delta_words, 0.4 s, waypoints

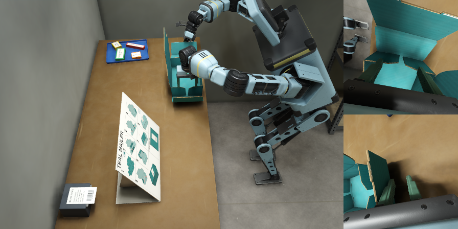R 17 1272 1712, -41 82 -40, -1 43 90, 29. L 39 1234 1349, -2 100 2, -100 -1 -3, 83. Base. Camera 1323, -3 74 68, 100 4 0

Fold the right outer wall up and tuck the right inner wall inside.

R right 1 up 30 near 58 tipnear 7 open 14 L down 15 tipaway 0 open 1 B500500500
